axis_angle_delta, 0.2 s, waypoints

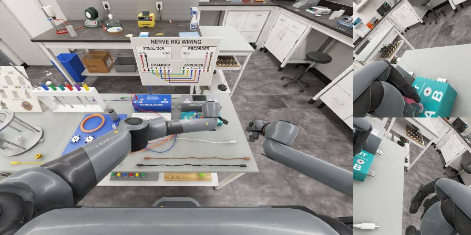R 441 -379 114, 0 0 -100, 92 -39 0, 9, tips 18 28 108, 26 64 109, 6 43 75, -13 40 67. L 601 -227 64, 13 -1 -99, -83 55 -12, 0, tips 17 -40 122, 24 -57 126, 6 -52 124, -14 -43 56. Base. Head 0 52. Camera 121 3 663, 62 0 -79, 0 -100 0

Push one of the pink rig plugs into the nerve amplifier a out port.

right position: 0.2 -0.2 -0.2; rotation: 0.60 0.80 -0.01 0.2; gripper: 0.9; thumb: 0.0 -0.1 0.0; index: 0.0 0.1 0.0; middle: 0.0 0.0 0.0; ring: 0.0 0.0 0.0
left position: 0.3 0.3 -1.4; rotation: -0.68 0.72 0.13 3.8; thumb: 0.4 -2.5 -1.2; index: -0.1 1.8 -0.8; middle: 0.0 1.2 -0.6; ring: 0.0 0.0 0.0
base: 0.0 0.0 0.0
